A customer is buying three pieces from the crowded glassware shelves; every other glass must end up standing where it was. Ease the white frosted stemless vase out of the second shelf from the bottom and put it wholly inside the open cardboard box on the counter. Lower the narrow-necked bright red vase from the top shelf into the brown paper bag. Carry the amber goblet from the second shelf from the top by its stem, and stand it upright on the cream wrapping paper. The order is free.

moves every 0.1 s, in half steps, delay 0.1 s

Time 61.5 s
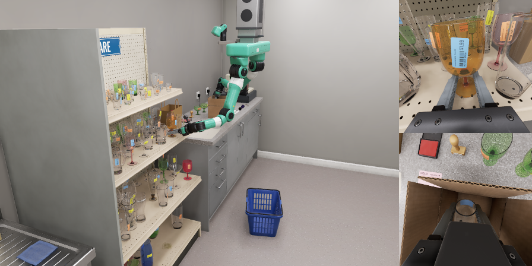C518 R524673974467593487524522595046e577619932 L440666771416531544546500589035e539638780

R487538502502500504500
R492540501
R496542499
R498544499
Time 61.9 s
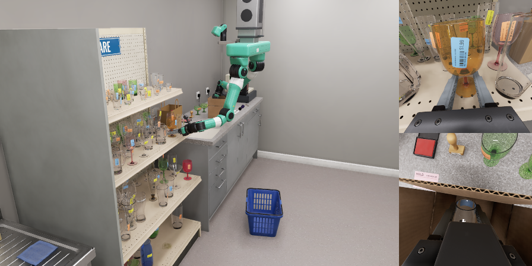C518 R522679974466593487523522595046e576618933 L440666771416531544546500589035e539638780

R498544499
R498544499500502503500
R497540500
R500536500
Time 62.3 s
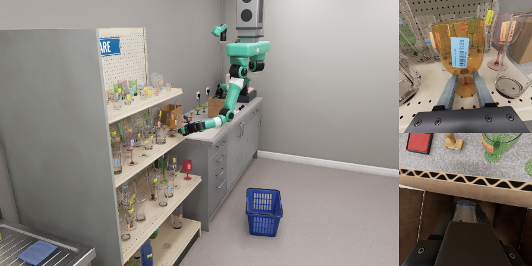C518 R522686974465593487523522595046e576618933 L440666771416531544546500589035e539638780

R499528502502500501500
R499518502
R499510502
R500504500502500501500
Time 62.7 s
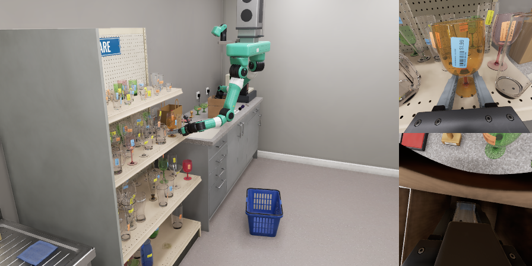C518 R522691974464593487524522595046e575617934 L440666771416531544546500589035e539638780

R500502500
hold
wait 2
R500500500500500500511 L500500500500498500465
hold
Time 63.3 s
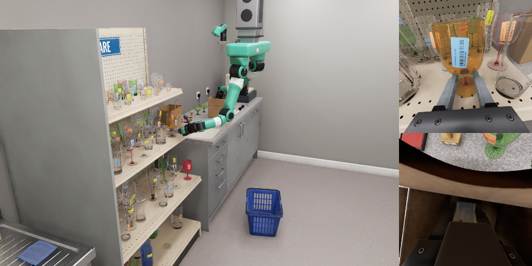C518 R522691974464593488524522595046e575617933 L440666771416531544546500589035e539638780

hold
hold
hold
hold
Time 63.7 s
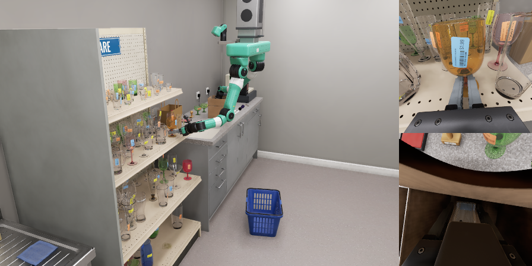C518 R522691974464593488524522595057e575617933 L440666771415531543545500589008e540638780

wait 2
R500496500 L500496500
R502490501 L500492500
R503480503 L504484498
R505472504 L511476496500502500500
R505460504 L523468491
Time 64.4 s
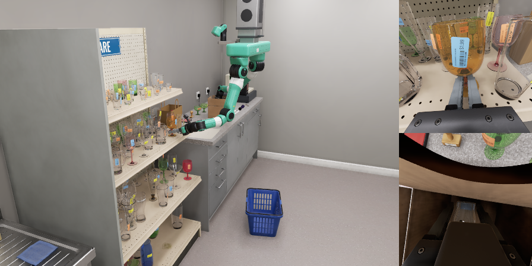C518 R522689975464593488524521595057e576617933 L440665771415531543545500589008e540638780

R506452505 L537460484500504500500
R506442505500500503500 L554456477500504500500
R508436506 L568454469500506500500
R508428506502500507500 L580454465500506500500
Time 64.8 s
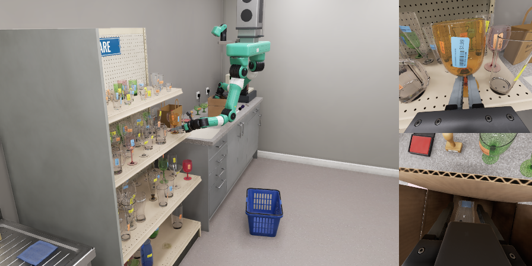C518 R523681975464592488523521595057e577619932 L446659768416531545547500588008e543639781

R508420506504498511500 L586456463500508500500
R506412505505498515500 L588460467500508500500
R505404504506496521500 L588464477500510500500
R505398504508496525500 L578474501502510501500
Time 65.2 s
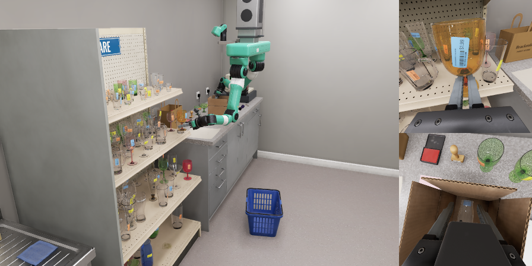C518 R524668976458590490522521595057e579621932 L460652763418531547550500587008e547640780

R505394504509494529500 L572486527500510500500
R504392501511494530500 L560502562500512500500
R503394503511494530500 L550514593500514500500
R503404503508496528500 L542526617502514501500
